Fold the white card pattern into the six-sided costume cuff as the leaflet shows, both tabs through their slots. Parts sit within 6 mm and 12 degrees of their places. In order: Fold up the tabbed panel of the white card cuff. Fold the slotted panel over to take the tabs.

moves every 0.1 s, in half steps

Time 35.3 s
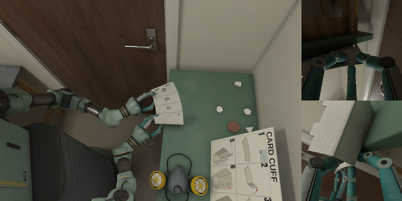C565 R486733334570500571500600500022t500481646i516510647m483510646e457687240 L481733365586500552455550574022t500519646i517490646m484490646e365725361

hold
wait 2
Rt500504500i496498500m503498500 Lt500496500i497502500m502502500
Ri495497500 Li496503500m503502500
Rt500504500m504498500 Lt500496500
Rt500504500i495497499m504498500 Lt500496500i496503500m504502500
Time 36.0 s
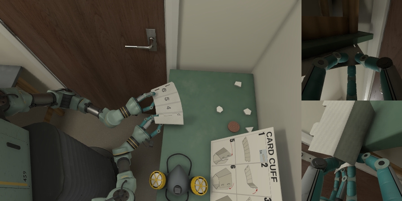C565 R486733334570500571500600500015t500485646i513508647m486508646e457687240 L481733365586500552455550574015t500515646i514492647m486492646e366725361

Rt500504500i495497499m504498500 Lt500496500i496502500m503502500
Rt500504500i496497500m504498500 Lt500496500i496502500m503502500
Rt500504500i496498500m504498500 Lt500496500i495502500m504502500
Rt500504500i496498500m504498500 Lt500496500i495502500m504502500
Rt500499500i496497500m504498500 Lt500496500i495503500m504502500
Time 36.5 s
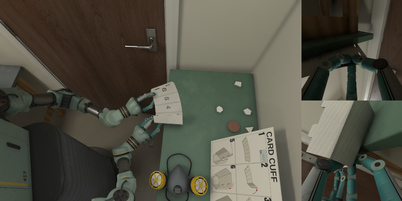C565 R486733334570500571500600500004t500490647i507505647m491506647e457687240 L481733365586500552455550574004t500510646i508495647m490494647e366725361

Rt500499500i496497500m504497500 Lt500495500i495503500m499500500
Rt500507497i493495495m507496496 Lt500495497i492505495m508505495
Rt500520489i479487483m520488484 Lt500484489i478512482m522513483
Rt500529481i468482469m531482470 Lt500475480i468519468m533519470
Rt500530478i466480465m533481466 Lt500473479i466519465m535520467
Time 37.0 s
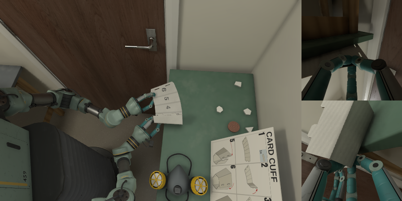C565 R486733334570500571500600500000t500492646i505503646m494503645e457687240 L481733365586500552455550574000t500506645i505497646m492496645e366725361

Rt500529479m532481468 L498494499504500501500i467519466m534519468
L498478496523500500500
L498460496544500501500t500475481
L500446490562500502500
L499440484568500504500
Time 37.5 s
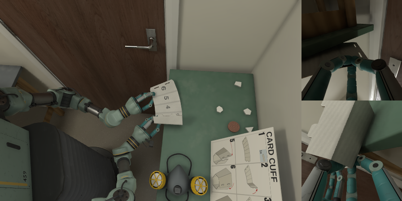C565 R486733334570500571500600500000t500492646i504503646m495503645e457687240 L481729364586491551455535582000t500506645i505497646m493496645e366724363

L499442479570500503500
L498444473570500503500e521478526
L500446467570500503500
R498498499 L501450463569500502500
L502452458569500502500
